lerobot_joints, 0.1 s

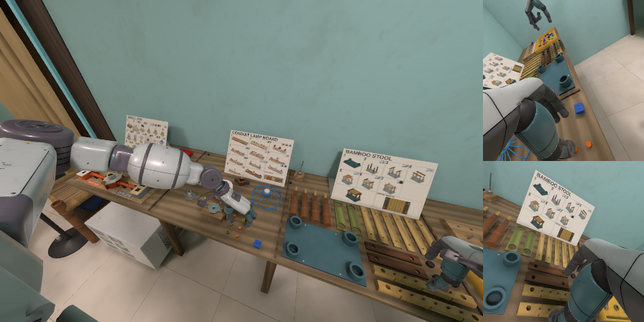R joints 20 90 -30 134 39 -65 79, 487 -427 1024, 0 -1 -100, 94 -34 1, 50, tips 22 10 153, 22 106 154, 9 54 93. L joints 97 60 -117 115 101 -32 -42, 510 177 919, 1 0 -100, -13 99 0, 45, tips 22 -26 153, 33 -91 154, 9 -91 154. Torso joints 556. Base. Camera 127 29 1551, 76 27 -60, 34 -94 0
{"right_j1.pos": 20.3, "right_j2.pos": 89.9, "right_j3.pos": -29.7, "right_j4.pos": 134.4, "right_j5.pos": 38.6, "right_j6.pos": -65.1, "right_j7.pos": 78.8, "right_grip.pos": 42, "right_thumb_x.pos": 21.6, "right_thumb_y.pos": 9.8, "right_thumb_z.pos": 153.1, "right_index_x.pos": 21.5, "right_index_y.pos": 106.3, "right_index_z.pos": 154.4, "right_middle_x.pos": 8.7, "right_middle_y.pos": 54.4, "right_middle_z.pos": 92.9, "left_j1.pos": 97.1, "left_j2.pos": 60.4, "left_j3.pos": -117.0, "left_j4.pos": 115.2, "left_j5.pos": 101.5, "left_j6.pos": -32.4, "left_j7.pos": -42.4, "left_grip.pos": 38, "left_thumb_x.pos": 21.5, "left_thumb_y.pos": -25.6, "left_thumb_z.pos": 153.4, "left_index_x.pos": 33.3, "left_index_y.pos": -90.8, "left_index_z.pos": 154.4, "left_middle_x.pos": 8.6, "left_middle_y.pos": -91.0, "left_middle_z.pos": 154.2, "t1.pos": 556.4, "forward.pos": 0.0, "left.pos": 0.0, "turn_left.pos": 0.0}

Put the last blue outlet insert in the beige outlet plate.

{"right_j1.pos": 20.2, "right_j2.pos": 90.0, "right_j3.pos": -29.8, "right_j4.pos": 134.4, "right_j5.pos": 38.5, "right_j6.pos": -64.8, "right_j7.pos": 79.0, "right_grip.pos": 42, "right_thumb_x.pos": 21.6, "right_thumb_y.pos": 9.9, "right_thumb_z.pos": 153.1, "right_index_x.pos": 21.5, "right_index_y.pos": 106.3, "right_index_z.pos": 154.4, "right_middle_x.pos": 8.7, "right_middle_y.pos": 53.6, "right_middle_z.pos": 92.9, "left_j1.pos": 96.0, "left_j2.pos": 53.8, "left_j3.pos": -115.6, "left_j4.pos": 113.4, "left_j5.pos": 102.7, "left_j6.pos": -33.5, "left_j7.pos": -44.4, "left_grip.pos": 38, "left_thumb_x.pos": 20.8, "left_thumb_y.pos": -25.1, "left_thumb_z.pos": 153.4, "left_index_x.pos": 33.2, "left_index_y.pos": -90.8, "left_index_z.pos": 154.4, "left_middle_x.pos": 8.6, "left_middle_y.pos": -91.1, "left_middle_z.pos": 154.1, "t1.pos": 556.6, "forward.pos": -0.1, "left.pos": 0.0, "turn_left.pos": 0.0}
